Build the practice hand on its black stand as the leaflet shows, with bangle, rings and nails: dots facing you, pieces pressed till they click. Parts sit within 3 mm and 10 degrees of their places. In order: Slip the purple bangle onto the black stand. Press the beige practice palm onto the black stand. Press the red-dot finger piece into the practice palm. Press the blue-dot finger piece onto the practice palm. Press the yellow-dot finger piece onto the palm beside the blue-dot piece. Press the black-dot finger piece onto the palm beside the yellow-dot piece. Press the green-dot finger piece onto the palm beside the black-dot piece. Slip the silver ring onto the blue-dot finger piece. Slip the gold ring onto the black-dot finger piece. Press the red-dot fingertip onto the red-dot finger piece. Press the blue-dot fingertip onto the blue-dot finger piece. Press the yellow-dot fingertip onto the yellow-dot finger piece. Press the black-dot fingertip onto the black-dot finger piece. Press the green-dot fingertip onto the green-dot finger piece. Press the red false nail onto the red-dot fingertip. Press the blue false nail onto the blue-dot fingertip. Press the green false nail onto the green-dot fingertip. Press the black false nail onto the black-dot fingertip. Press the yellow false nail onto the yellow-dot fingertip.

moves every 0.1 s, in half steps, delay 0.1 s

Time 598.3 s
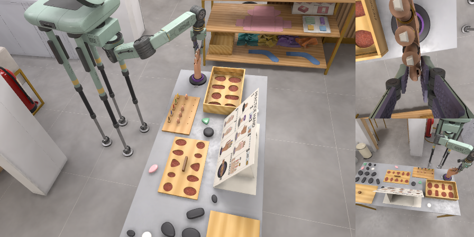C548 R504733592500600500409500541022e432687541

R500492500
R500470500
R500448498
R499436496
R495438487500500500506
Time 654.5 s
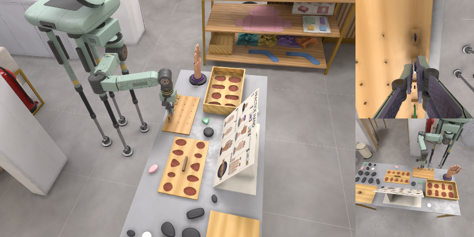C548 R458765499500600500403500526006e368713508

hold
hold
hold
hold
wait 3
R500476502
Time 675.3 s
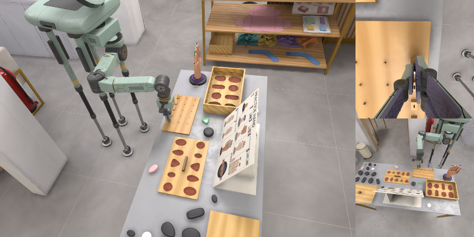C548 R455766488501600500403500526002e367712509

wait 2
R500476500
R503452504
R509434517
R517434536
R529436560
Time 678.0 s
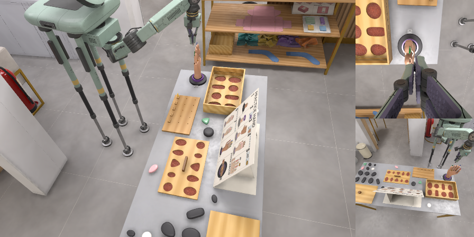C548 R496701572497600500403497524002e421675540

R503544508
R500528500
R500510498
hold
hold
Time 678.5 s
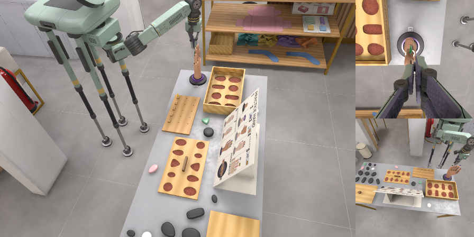C548 R497709574497600500403497524002e421678538

R506502499502500500500
R510502498
R510502498
hold
R500502500
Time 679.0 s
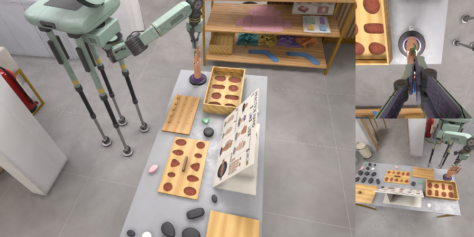C548 R499709574497600501403497524002e423679539

R500504500
R500508500
R500512500
R500516500
R500518500
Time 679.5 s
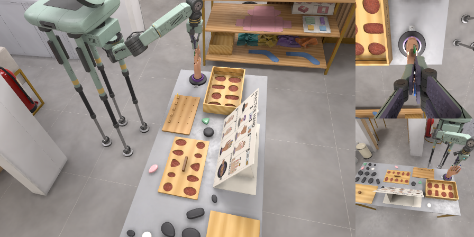C548 R499711574497600501403497524002e422679538

R500520500
R500522500
R502522500
hold
R504512499
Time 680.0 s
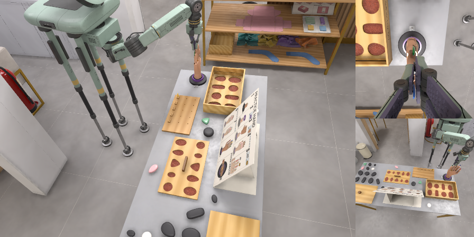C548 R498712574498600501403498524002e422680537

R502506500
R502500500
R502498500
R500496502
hold
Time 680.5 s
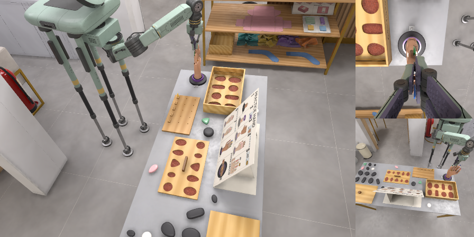C548 R499712573497600501403497524002e422680538

hold
R500496500
R500500500
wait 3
R500500500500500500510
R500500500500500500507
hold
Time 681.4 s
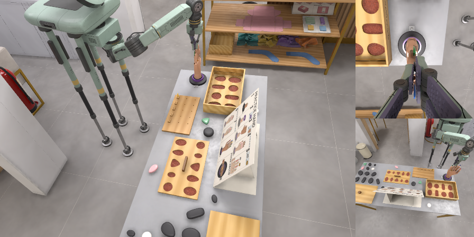C548 R499712573497600501403497524002e422680538

hold
R500492500
R500472500
R497454496
R489450486
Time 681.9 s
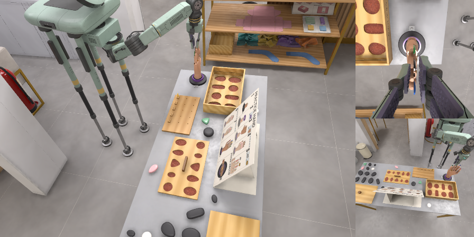C548 R499708573497600501403497524013e422679539

R479462473500500498503
R470486461
R463514454
R457542445
R454562439500502500500
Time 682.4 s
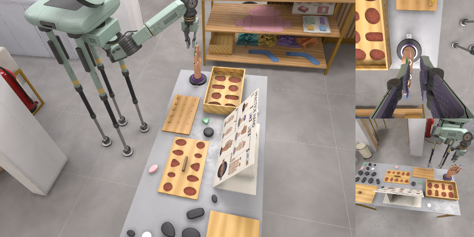C548 R492704565499600501403498524016e416676536

R454570439
R457572445500502498500e443542447
R460584448
R465590452
R465594454500502500500
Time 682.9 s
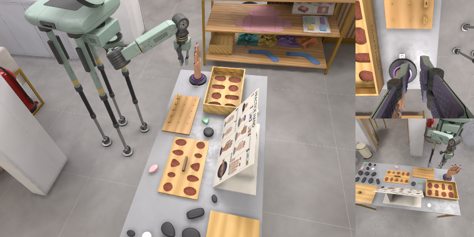C548 R480724550500600501403500526016e400686521

R465592456
R463594454
R465590456
R465590456498502500500
R473578464
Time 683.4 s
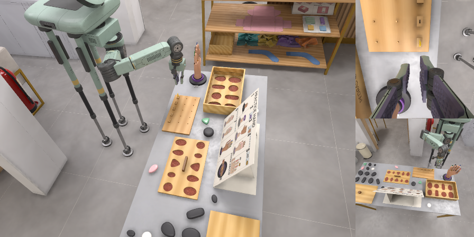C548 R471748538500600501404500527016e387698513

R481562477e475538486
R492542489
R497522494
hold
hold
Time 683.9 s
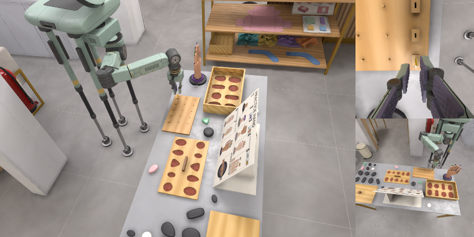C548 R468760534500600500404500527016e381706510

R498510502500498500500
R496520503500496500500
R496526501
R498522500
R500514500
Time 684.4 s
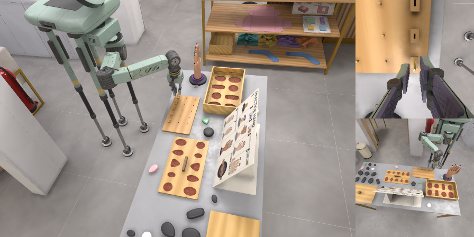C548 R467764534500600500403500526016e381707509

hold
hold
R500498500500500500484
hold
hold
hold
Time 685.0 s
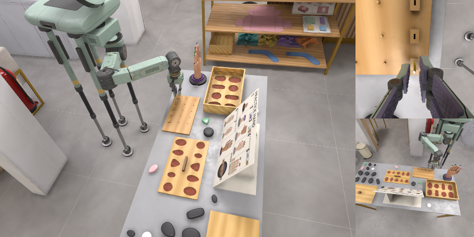C548 R467765534500600500403500526012e381708509

hold
hold
hold
hold
hold
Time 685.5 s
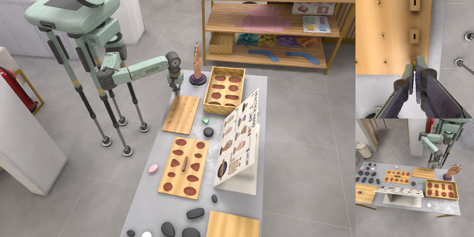C548 R467765534500600500403500526002e381708509

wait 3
R500478500
R501456504
R505436517
R512428534
R519420549
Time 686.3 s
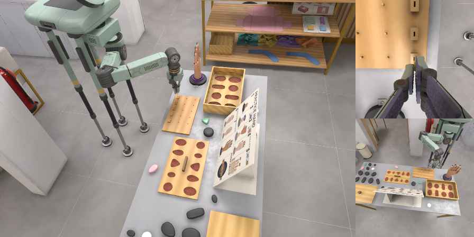C548 R468757535500600500403500526002e381704510

R525418558
R530414562
R532416561
R533416559502498502500e554460531
R535418559e557462534
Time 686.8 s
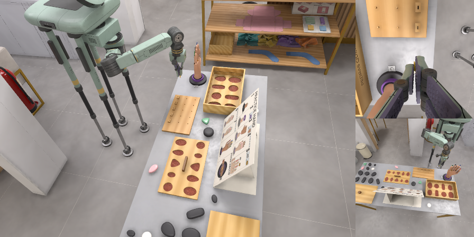C548 R474736550500600500403500526002e392691517

R537418556e556460540
R539416556e558456548
R540416554500500502500e558458552
R542416553e560458558
R546420552e560462562
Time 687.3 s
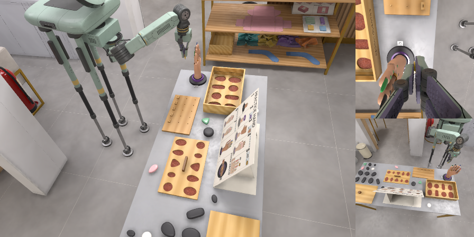C548 R484714564499600501403498525002e407681528

R546428549e562474560
R545450543e558490550
R541476537e550500542
R534512530500498500500
R526534522
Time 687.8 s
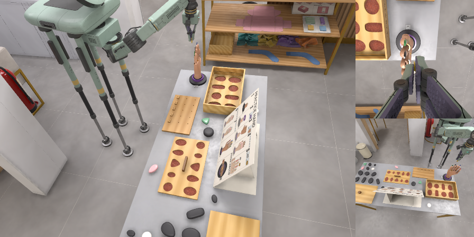C548 R495698577498600501403498525002e422675542

R516546509
R505542503
R500528500
R500510500
hold
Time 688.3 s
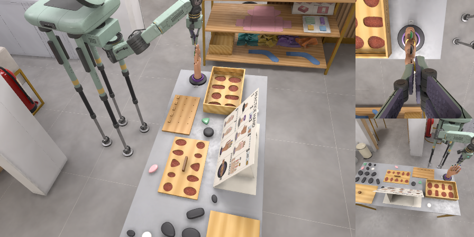C548 R499707580498600501403498524002e425679541

hold
R504500497498502500500
R508500497
hold
R504502499
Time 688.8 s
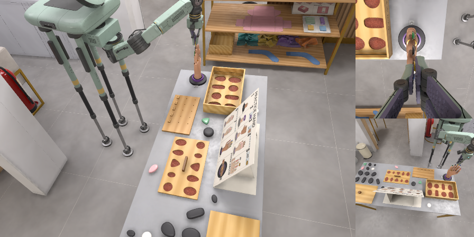C548 R500707579498600500403498525002e425679542

hold
R500504500
R500506500
R500512500
R500516500
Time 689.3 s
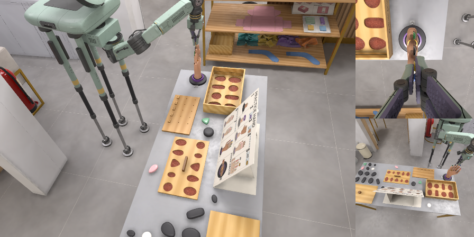C548 R500708579498600500403498525002e426679542

R500518500
R500518500
R500522500
R502522500500500502500
hold
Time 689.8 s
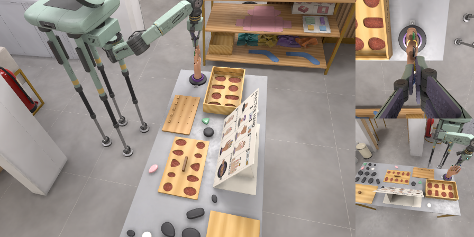C548 R500710579499600500403499525002e425680540

R502512500
R502504500
R502500500
R502498500
R500496500
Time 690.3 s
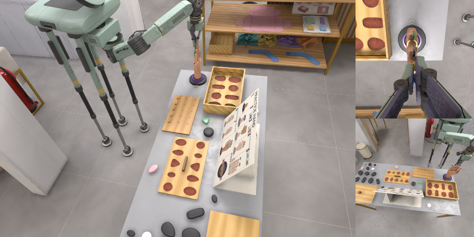C548 R500710579497600500403497525002e426680541

hold
hold
R500500500
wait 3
R500500500500500500510
R500500500500500500507
hold
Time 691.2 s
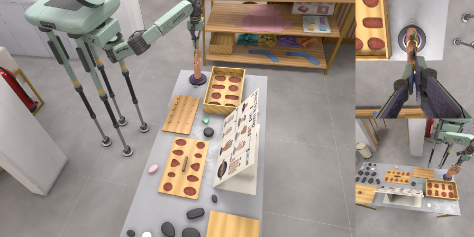C548 R500710579497600500403497525002e426680541

hold
R500492500
R500470500
R495452495
R487448482
